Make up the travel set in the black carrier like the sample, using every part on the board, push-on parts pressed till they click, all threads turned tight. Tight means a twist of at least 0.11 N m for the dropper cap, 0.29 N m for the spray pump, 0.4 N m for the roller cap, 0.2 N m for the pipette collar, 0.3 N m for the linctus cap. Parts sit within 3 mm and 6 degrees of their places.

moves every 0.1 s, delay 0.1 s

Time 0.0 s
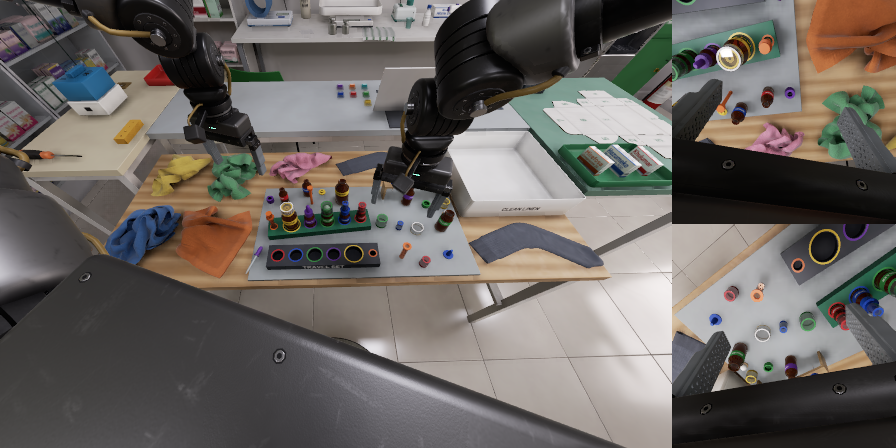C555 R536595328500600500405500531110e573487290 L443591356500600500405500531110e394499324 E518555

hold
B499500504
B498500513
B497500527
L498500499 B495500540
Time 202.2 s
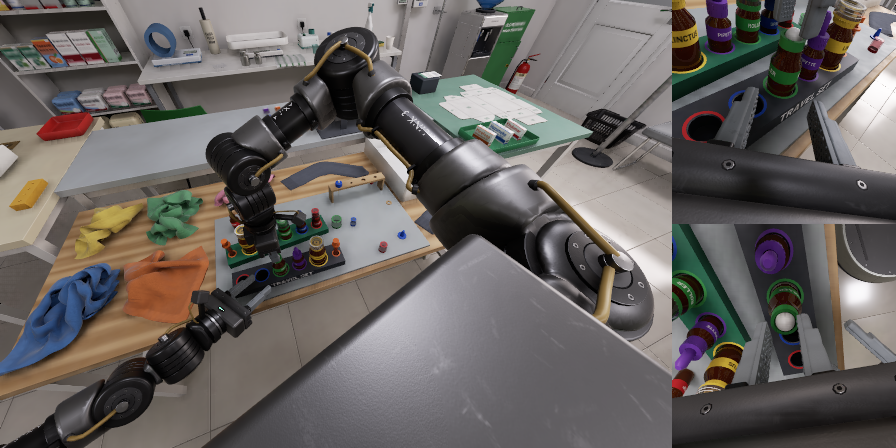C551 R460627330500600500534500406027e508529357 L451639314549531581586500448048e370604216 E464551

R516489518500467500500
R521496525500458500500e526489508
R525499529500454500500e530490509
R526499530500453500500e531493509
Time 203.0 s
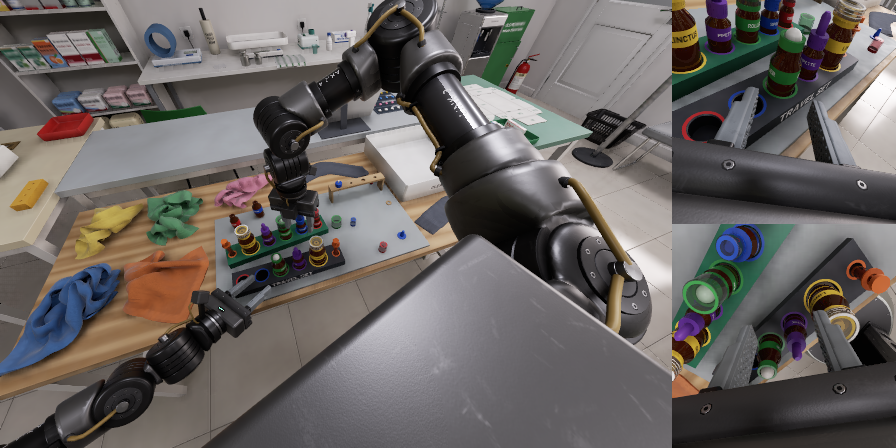C551 R476623349500600500599500486055e528523363 L451639314549531581586500448048e370604216 E464551

R527499530500451500500e531503506
R527500530500451500500e531506506
R526500530500451500500e530506505
R526501530501451500500e528507504
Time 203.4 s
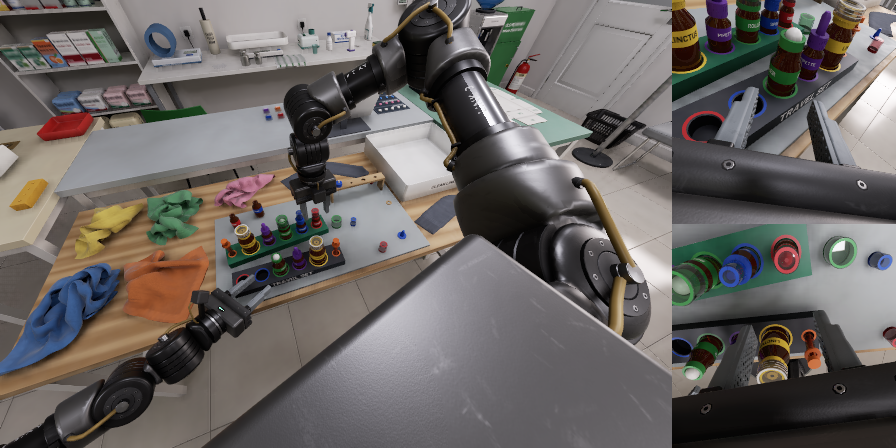C551 R487622362500600499585500552055e541523365 L451639314549531581586500448048e370604217 E464551

R523503527500453500500e524508503
R521506523500455500500e521511503
R516513518500466500500e513513503
R512522514500480500500e508517504
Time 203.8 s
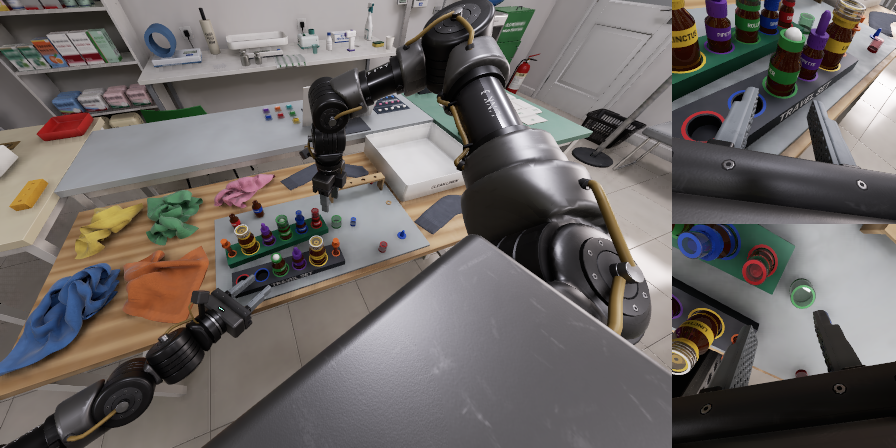C551 R497624373500600499534501594055e551526366 L451639314549531581586500448048e370604216 E464551

R507529508501492500500e501519504
R504533504e497522504
R501533501e497526504
R500530500500500500500e499529504
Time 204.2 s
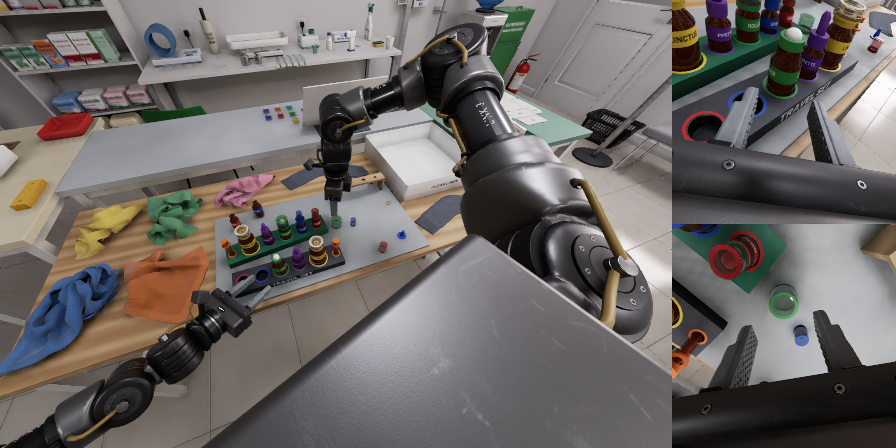C551 R500635377500600500517500599055e552534368 L451639314549531581586500448048e370604216 E464551

R500521500e498519502
R500510499
R500502499
hold
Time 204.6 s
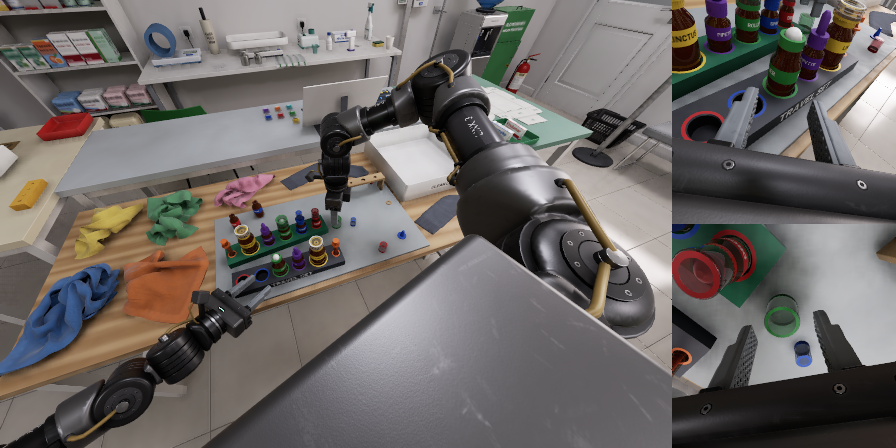C551 R500644377500600500517500599055e551542369 L451639314549531581586500448048e370604216 E464551

hold
R500508500
R500517499
R501522499
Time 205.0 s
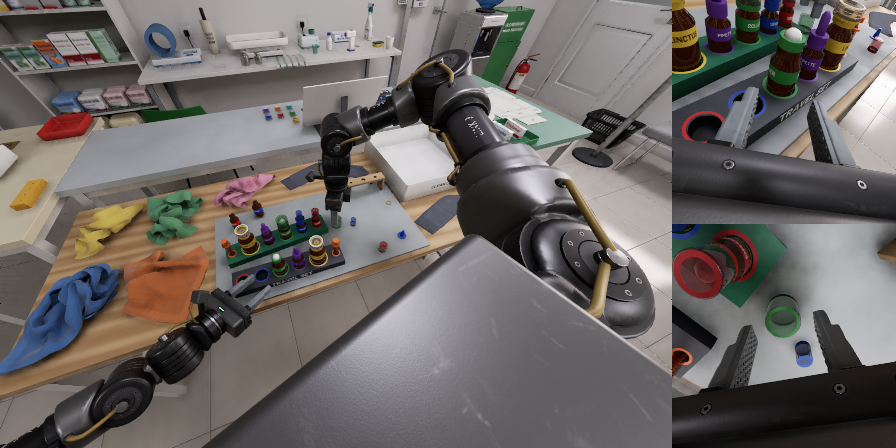C551 R500645377500600500517500599055e551544369 L451639314549531582586500448048e370604217 E464551

R501519499
R500512499
hold
R500500500
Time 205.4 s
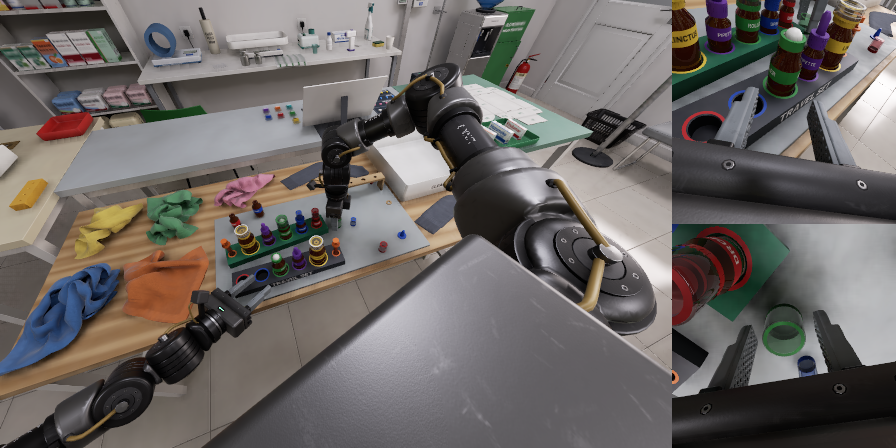C551 R501652376500600500517500599055e550547369 L451639314549531581586500448048e370604216 E464551

R500499500500500500470
R500500500
hold
hold
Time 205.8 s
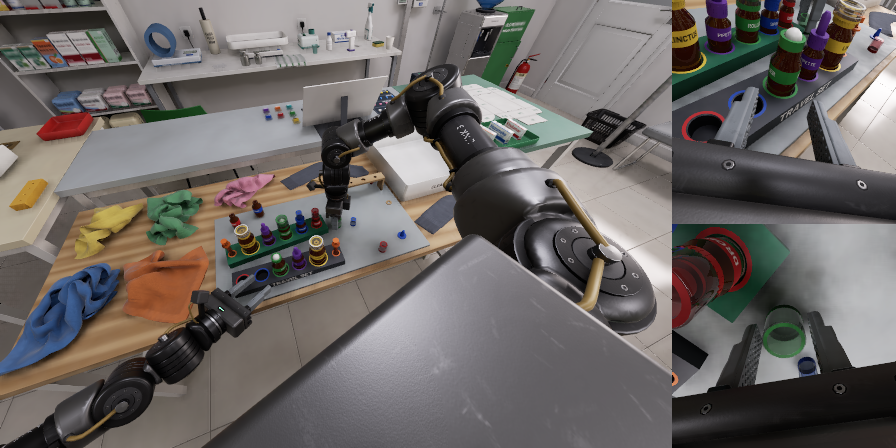C551 R501652376500600500517500599036e550547369 L451639314549531581586500448048e370604216 E464551

hold
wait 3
R500486500 L505503509
R500470500 L510507518
R500453500 L514508523
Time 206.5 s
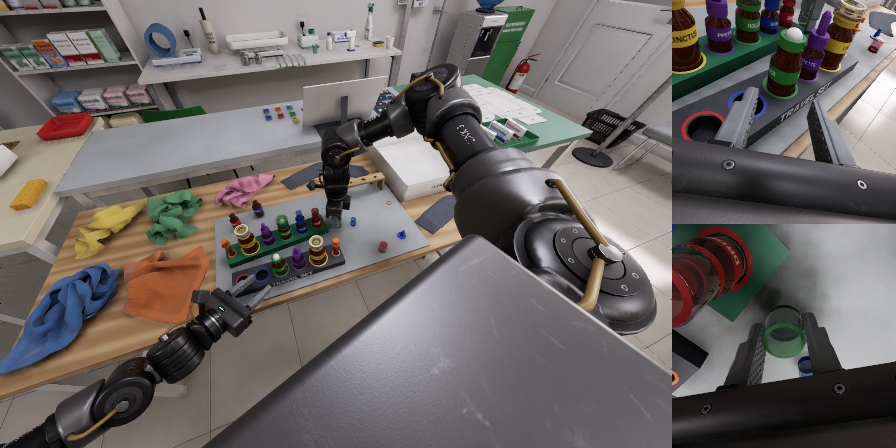C551 R501650376500600500517500599035e550546369 L452639315549531581586500448048e371604218 E464551

R500443499 L514508522
R497442496 L512507520
R494450492500498500500e502467494 L511507518
R488465486500486500500 L510506517
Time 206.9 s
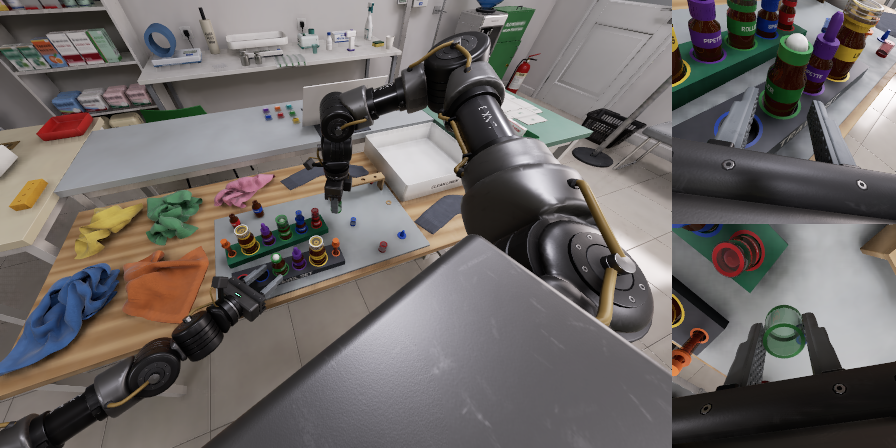C551 R500627376500600500517500599035e555530367 L457643326549531581586500448048e378608228 E464551

R481480479500471500500 L509505515
R473492470499460499500 L505503509
R467497463500455499500 L501501503500500500478
R463499459500453500500 L499500500
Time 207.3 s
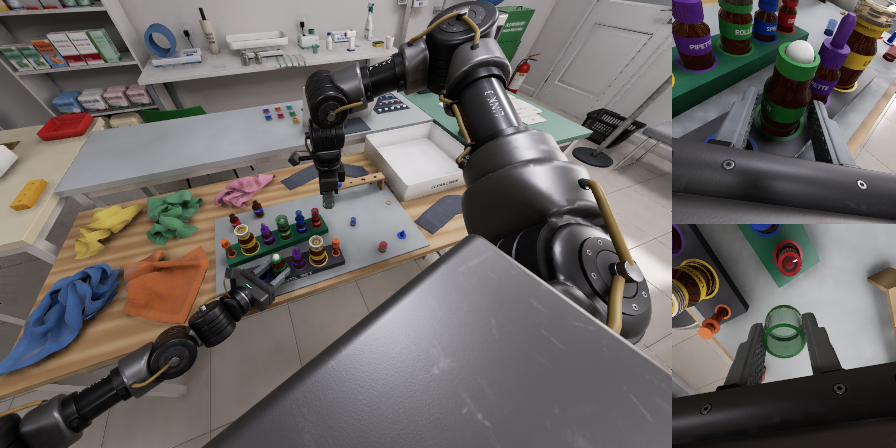C551 R491619366500600500474500597035e545525366 L461645330549531581586500448048e381610232 E464551

R463499458500452501500e457491492
R465500459499453500500
R465500459499452500500
R464500459500453500500
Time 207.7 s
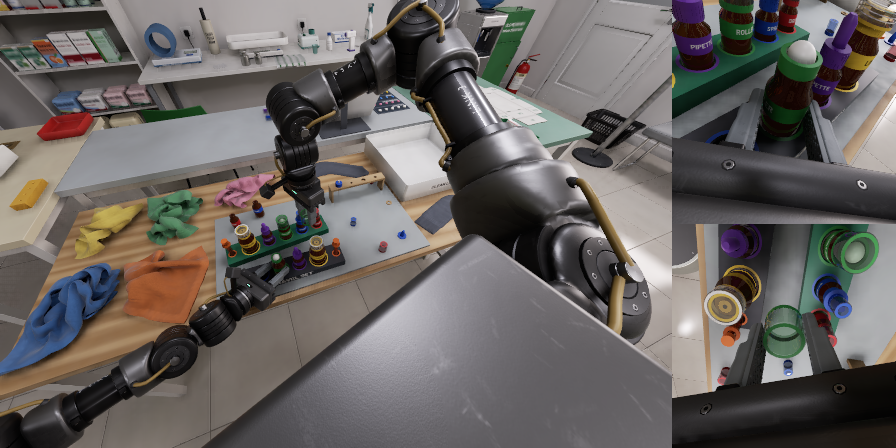C551 R477619349500600500419500559035e527522362 L461645331549531581586500448037e381610232 E464551

R464500459500453501500
R469502464500457501500
R475505471500463500500
R483511481500477500500
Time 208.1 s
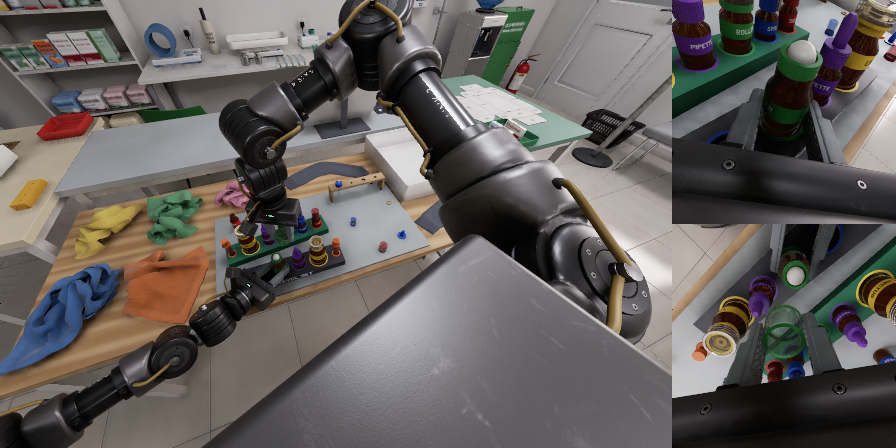C551 R463620333500600500400500499035e511521356 L461645331549531581586500448037e381610232 E464551

R491516489499490500500e483509494
R497513496
hold
hold
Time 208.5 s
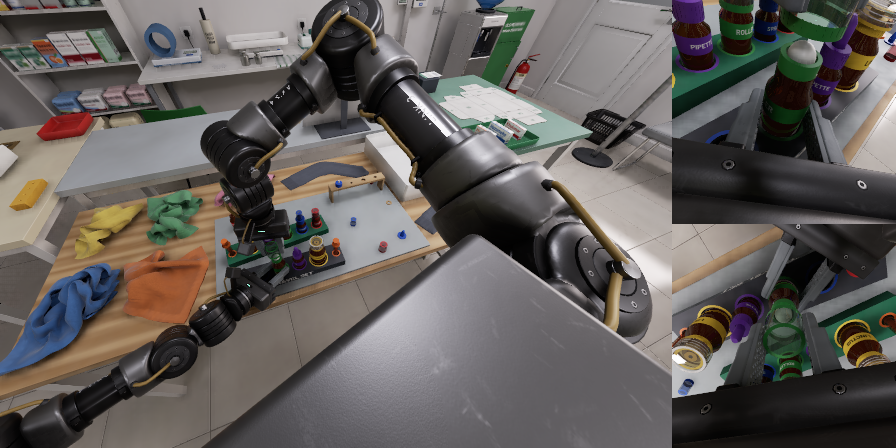C551 R460624329500600500401500484035e506523354 L461645331549531581586500448037e381610232 E464551

hold
hold
R500501500
R501504501501500500500 L500500500
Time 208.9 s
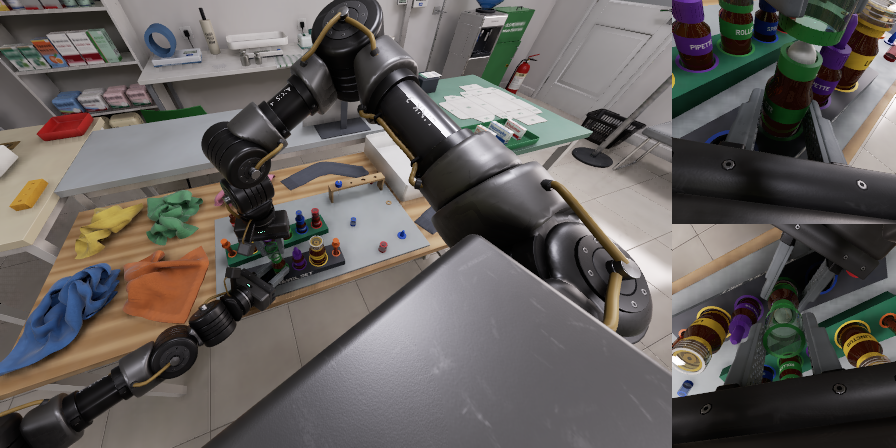C551 R460625329500600500401500484035e506524354 L461645331549531581586500448037e381610232 E464551

R501506501
R500506500
R500505500
R500505500
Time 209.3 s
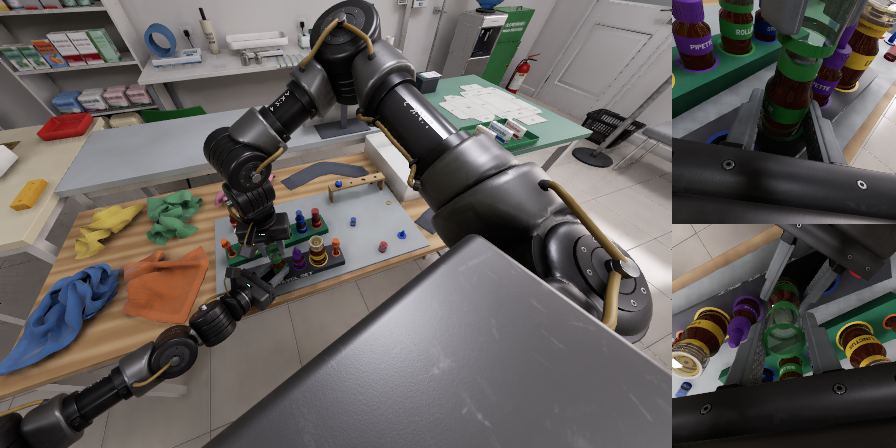C551 R460627329500600500401500484035e506525354 L461645331549531581586500448037e381610232 E464551

R500506500
R500506500
R500506500
R500506500
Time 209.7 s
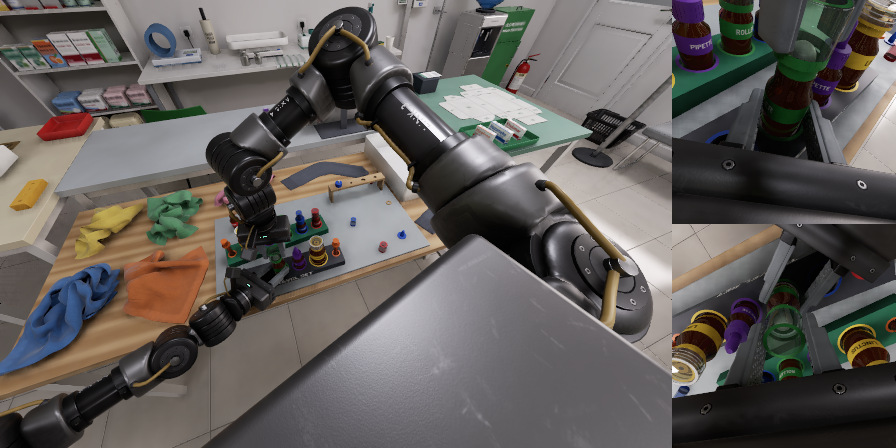C551 R460629329500600500401500484035e505527354 L461645331549531581586500448037e381610232 E464551

R501506500
R501506500
R500506500
R500506499
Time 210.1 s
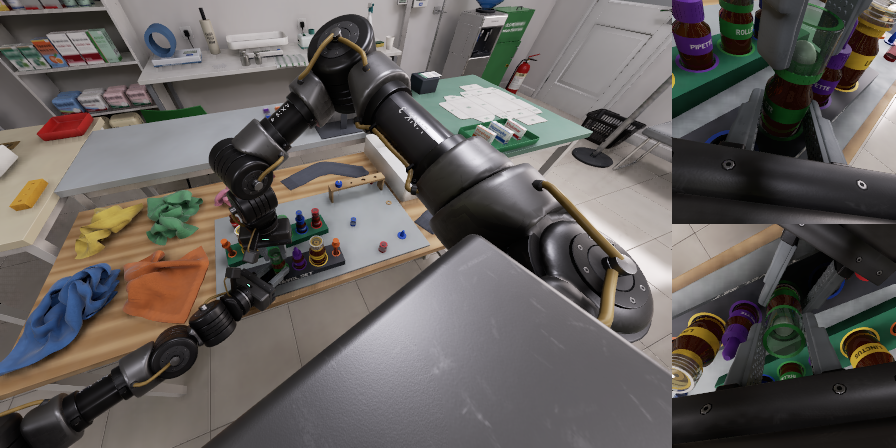C551 R460632329500600500401500484035e505529355 L461645331549531581586500448037e381610232 E464551

R500506500
R500504500
R500500500
hold
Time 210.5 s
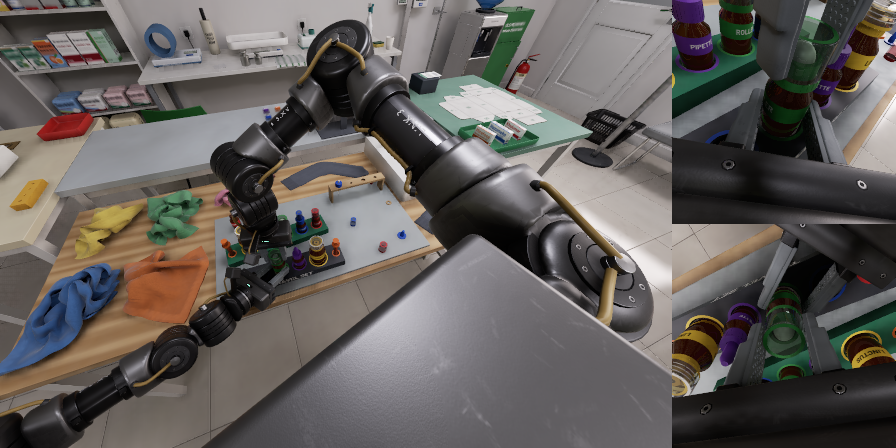C551 R460633329500600500401500484035e504530355 L461645331549531581586500448037e381610232 E464551

hold
hold
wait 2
R500500500500523500500
R500500500500546500500
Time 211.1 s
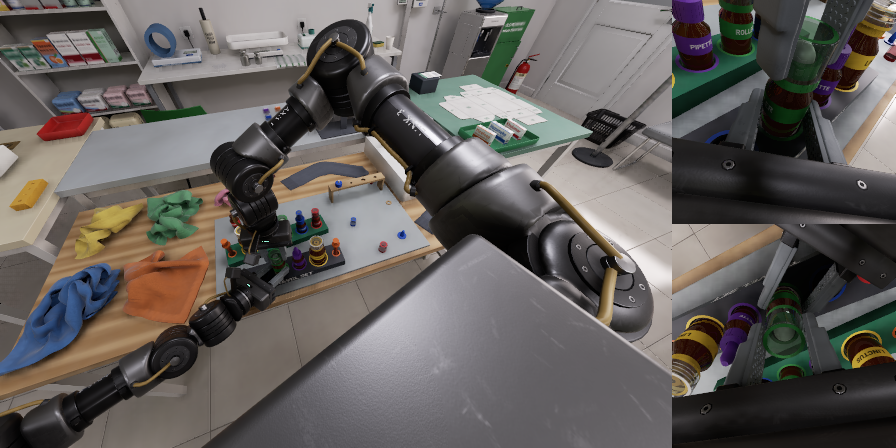C551 R460633329500600500401500486035e504530355 L461645331549531581586500448037e381610232 E464551

R500500500500557501500
R500500501500557501500
R500500500500559501500
R500500500500558501500e502507502
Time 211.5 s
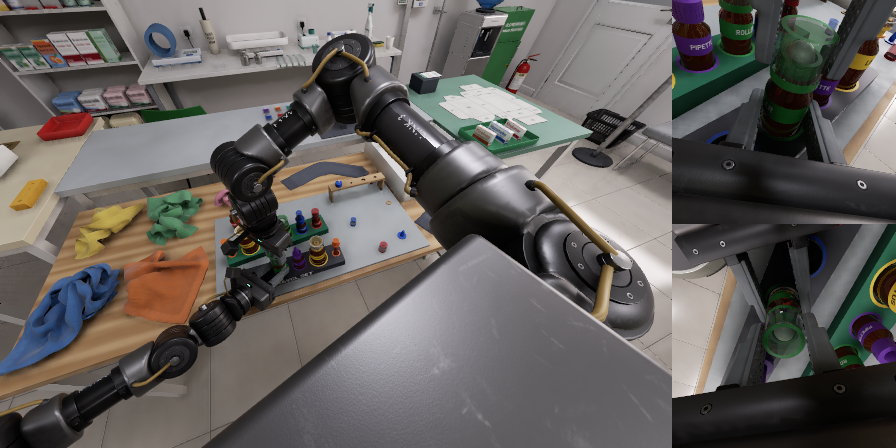C551 R460633329500600500428500569035e506535357 L461645331549531581586500448037e381610232 E464551

R500500500500558501500
R500500500500558501500
R500500500500558501500
R500500500500559501500e500505500
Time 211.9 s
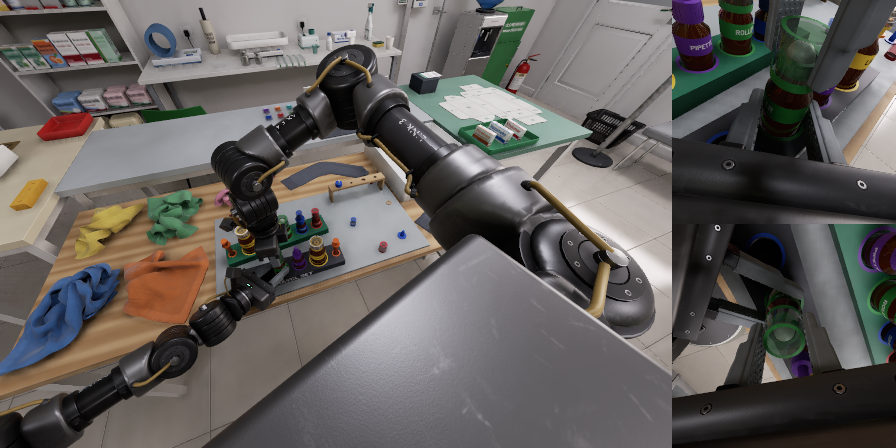C551 R460633329500600500501500600035e507539358 L461645331549531581586501448037e381610232 E464551

R499500500501559501500e497497498
R499500500501558501500
R500500500501559501500e500503500
R500501500501558501500e500499500
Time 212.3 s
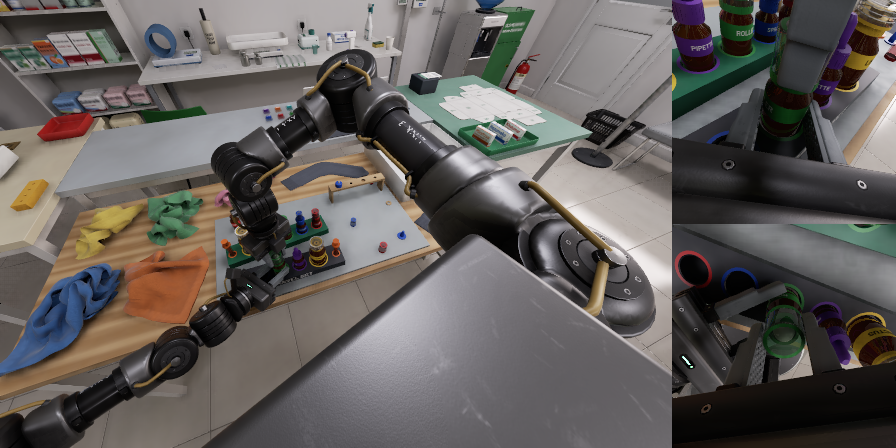C551 R460634329500600500567500574035e507539358 L461646331549530582586501448037e381610232 E464551

R500500501501559501500e498495498
R500500500501559501500
R500500500501557501500
R500500500501558501500e497498498
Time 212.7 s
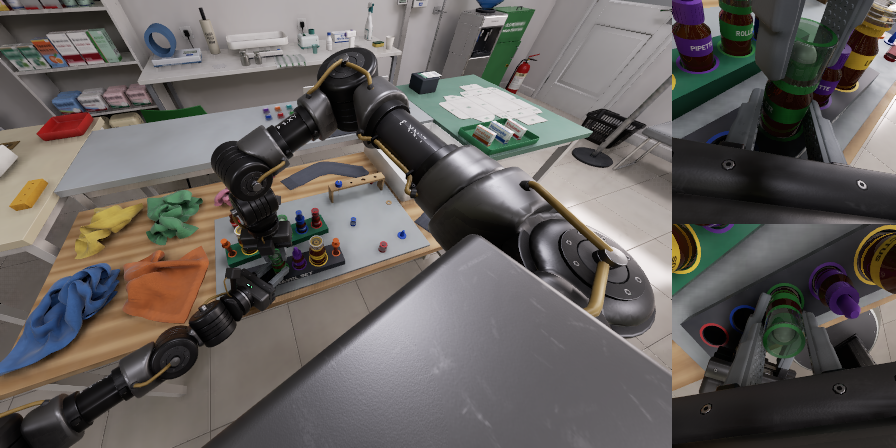C551 R460633329499600500600501501035e507539358 L461645331549530582586501448037e381610232 E464551

R500501501501559501500e496494497
R500500500501559500500
R500500500501558500500e499504500
R500500501501559501500e499496499
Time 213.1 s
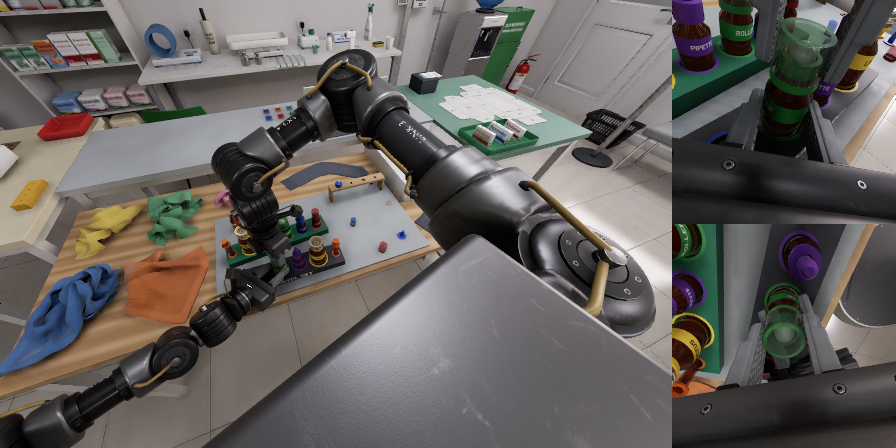C551 R460634329500600500568501427035e507539358 L461645331549530582586500448037e381610232 E464551

R500501501501558501500
R500500500501558500500e500502501
R500500500500558500500
R499500500499555500510e501502501
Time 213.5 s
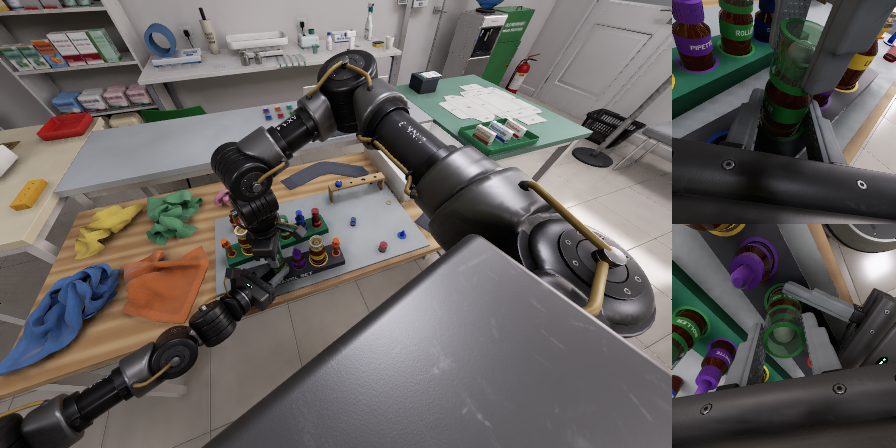C551 R460633329500600501482500402035e507540358 L461645331549530582586500448037e381610232 E464551

R500501500500536500508
R500500500500514500500
hold
R500500500500497500500
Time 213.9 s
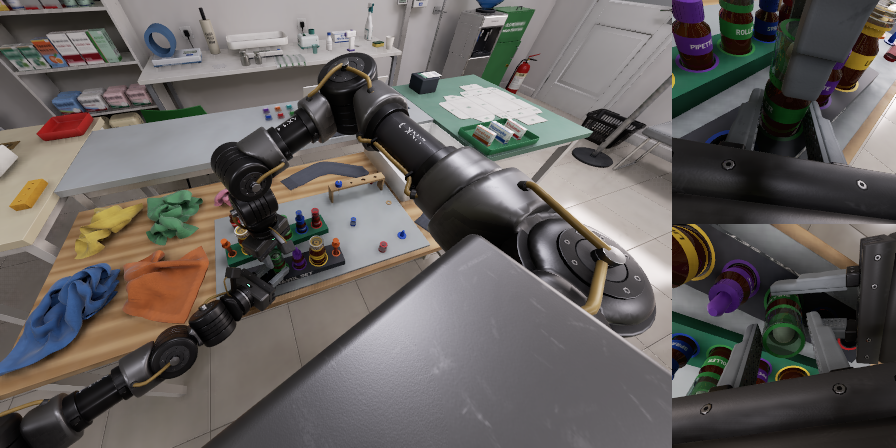C551 R460634329500600500452500412043e507540358 L461645331549531581586500448037e381610232 E464551

R500500500500479500500
R500500500500459500500e498492498
R500500500500448500500
R500499500501446500500
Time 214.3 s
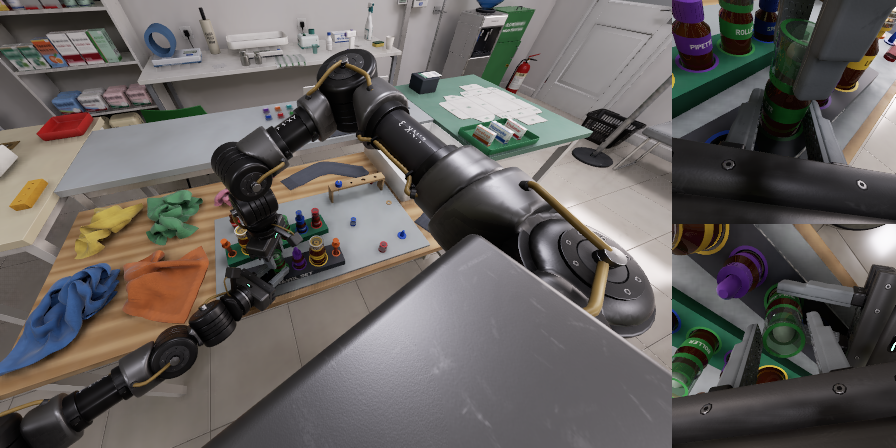C551 R460634329500600500488500401043e507539358 L461645331549531581586500448037e381610232 E464551

R500499500501446500500
R500500500500445500500e497490497
R500500500500445500500
R500500500500446500500
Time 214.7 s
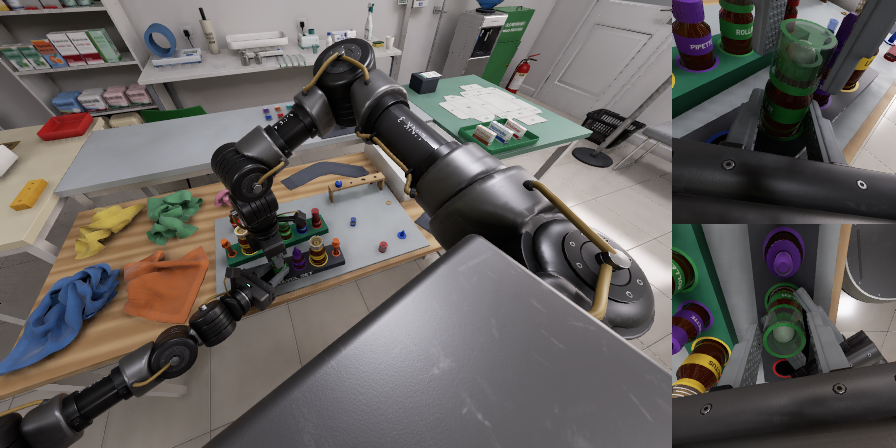C551 R459634329499600500568500427043e505535356 L461646331549531581586500448037e381610232 E464551

R501500499500446500500
R500499500500446500500e496489495
R500499500501446500500
R500500500501445500500
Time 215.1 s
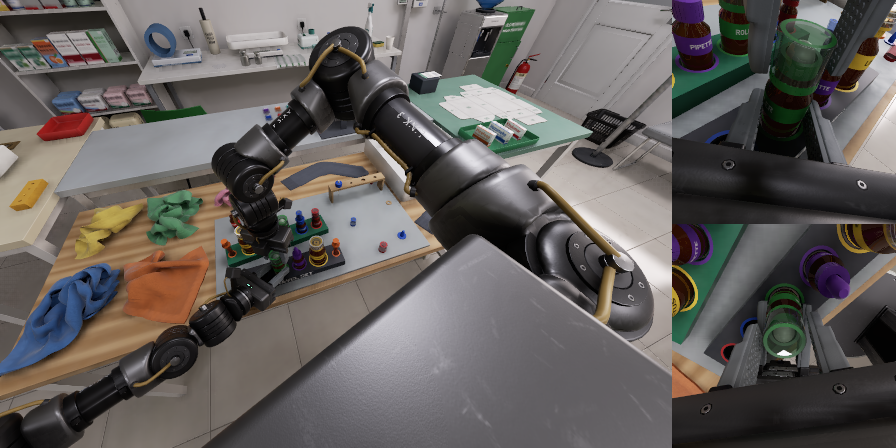C551 R459634329500600500599500485043e505532355 L461645331549531581586500448037e381610232 E464551

R500500500500445500500
R501500500500445500500e496490495
R500500500500446500500
R500499500500446500500
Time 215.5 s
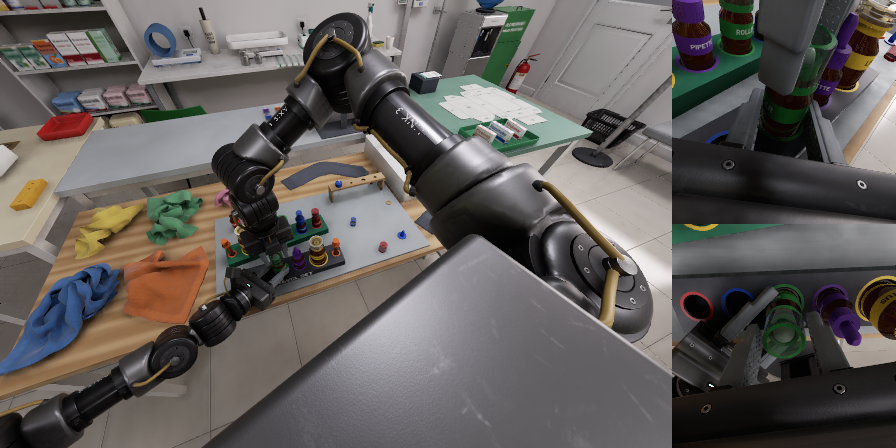C551 R460634329500600500581500558043e503529354 L461645331549531581586500448037e381610232 E464551

R500500499500446500500
R500500500500446500500e496489494
R500500500500446500500
R500499500500446500500e500500500
